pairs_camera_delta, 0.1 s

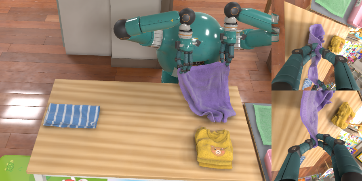R 208 -92 1538, -3 94 35, 50 32 -81, 0, tips 0 -8 145, 12 7 146, -12 6 147. L 416 -131 1585, -3 94 34, 18 34 -92, 0, tips 0 12 146, 12 -3 147, -12 -4 147. Base. Camera 1993, 2 -73 -68

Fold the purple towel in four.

R: position x=-10 y=-16 z=-11 rotation rx=-2.5 ry=+5.1 rz=+1.9 thumb thumb_x=+0 thumb_y=+9 thumb_z=-4 index index_x=+0 index_y=-5 index_z=-2 middle middle_x=+0 middle_y=-9 middle_z=-4 | L: position x=-5 y=-10 z=-19 rotation rx=-2.6 ry=+1.1 rz=+0.5 thumb thumb_x=+0 thumb_y=-11 thumb_z=-4 index index_x=+0 index_y=+10 index_z=-5 middle middle_x=+0 middle_y=+7 middle_z=-3 | base forward=+0 left=+0 turn_left=+0.0
